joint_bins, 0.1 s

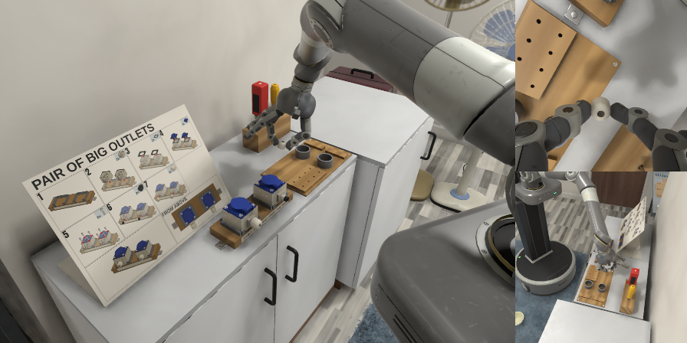R joints -14 71 -38 63 -100 -73 106, 785 0 102, 9 24 -97, 49 84 25, 20, tips 0 -23 175, 30 107 170, 0 20 178, -30 108 170. Torso joints 779. Base. Camera -88 411 674, 76 -29 -58, -36 -93 -1

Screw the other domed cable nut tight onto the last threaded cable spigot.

138 120 140 143 143 126 113 9 128 128 128 128 127 129 128 128 128 128 126 129 128 128 128 128
